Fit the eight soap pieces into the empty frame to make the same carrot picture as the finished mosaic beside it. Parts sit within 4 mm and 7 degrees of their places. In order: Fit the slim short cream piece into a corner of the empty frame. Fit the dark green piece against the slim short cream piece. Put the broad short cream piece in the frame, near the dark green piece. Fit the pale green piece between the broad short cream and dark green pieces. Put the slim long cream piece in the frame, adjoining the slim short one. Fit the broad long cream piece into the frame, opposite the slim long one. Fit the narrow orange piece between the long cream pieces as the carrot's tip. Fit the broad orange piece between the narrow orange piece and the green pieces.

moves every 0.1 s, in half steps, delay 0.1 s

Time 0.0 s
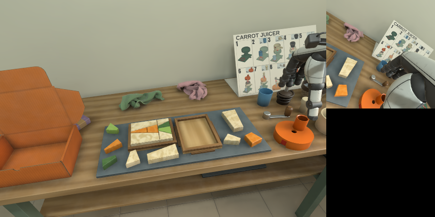C537 R592584366500600499507501600136t521485675i530648677m506649678r482650673l460647646e591508230

hold
B504503500
B514510500
R499500502 B527520500
B538527500
B543530500
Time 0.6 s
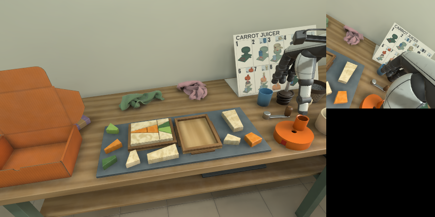C537 R587583374500600500507500600136t521484675i530648677m506649678r482650673l460647646e587508236

B540528500
B532523500
B521515500
hold
hold
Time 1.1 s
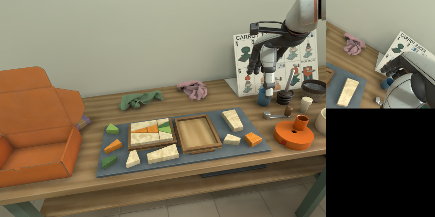C537 R575584393500600499507501600136t521484675i530648677m506649678r482650673l460647646e575508256

hold
R500500500
hold
hold
hold
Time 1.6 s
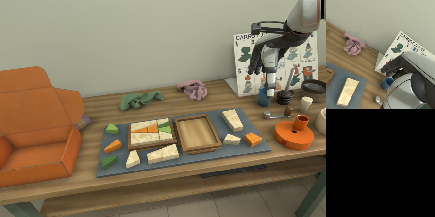C537 R576584392500600499507501600136t521484675i530648677m506649678r482650673l460647646e575508256

hold
Ri498500500m500486500r500495501
Ri495500500m500451489r500467498l502482507
Ri493500499m502422457r502419471l506440504
Ri494500499m503432436r503417436l510412472
Rm503464447r503448427l508431436
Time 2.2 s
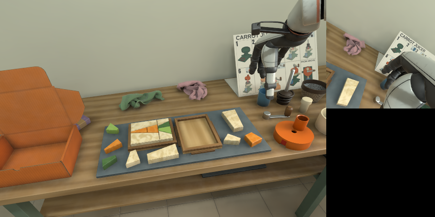C537 R576584392500600499507501600104t521484675i523648676m507571637r484571644l466585648e575508256

Rr501486451l503469440
Rm500497490r501499482l501497469
Rm500500493r500501496l500502490
Rr500500498l500502495
Rl500501496
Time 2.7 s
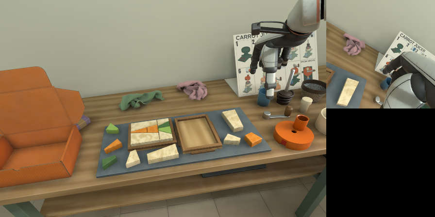C537 R576584392500600499507501600099t521484675i522648676m508561607r486557595l469555587e575508256

Rt500502500i499493502r500500499
R499502497502506501500t500507501i500486502
R496506494502516501500t500512501i500482502l501500500
R489512490500528500500t500515501i500487500
R486516486500538500500t500513501i500489500
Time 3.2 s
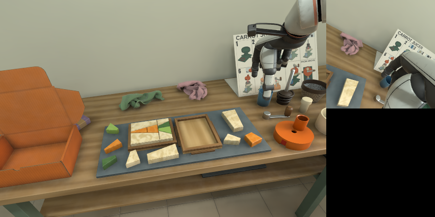C537 R575585391500600500518500598078t522497677i522630678m508562606r486557594l470555585e576508254

R482520485500546500500t500513500i500488500
R482522485500552500500t500512500i500488500
R480524484500556500500t500510500i500488500
R478526484498560499500t500511500i500488500
R476528483498562499500t500510500i500495500
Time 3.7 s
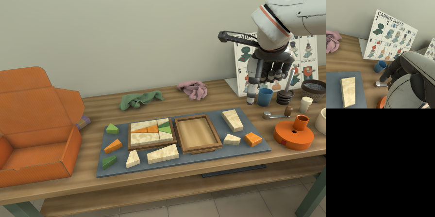C537 R570591387499600501559500581054t522513677i522614678m508562606r486557594l470555585e579508256

R474528482498564499500t500510500i500495500
R475528480498566499500t500499500i500498500
R475530480496566501500t500506499i500488499m501500498r500500498l500500498
R476532479496566501500t500501500i500499500m501500500r501500500l501500500
R476532479496566501500t500505500r500500501
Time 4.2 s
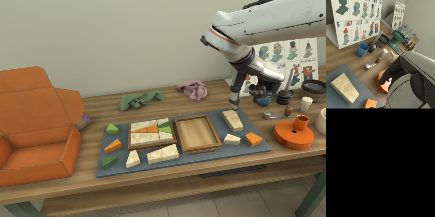C537 R563599381500600502597500526037t522524676i522602678m509562604r486557593l470555584e574506276

R475530480496566501500m500500501r500500501
R475530480497566503500
R477530481497564503500
R480526480497558501500
R483522483497550501500
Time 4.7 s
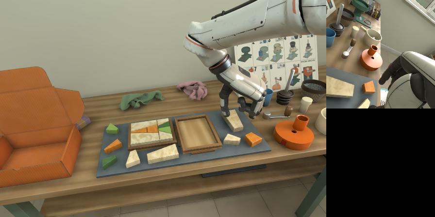C537 R557606377501600501596500472038t522525677i522607678m509562605r486557594l470555585e567508290

R490516488497534503500
R494510494497520503500
hold
R499500496499502502500
hold
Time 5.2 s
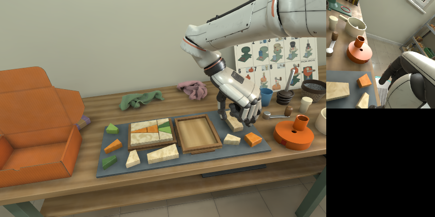C537 R554609375501600500587500451038t522525677i522607678m509562605r486557594l470555585e564511297

hold
hold
hold
R503498499
R503498497
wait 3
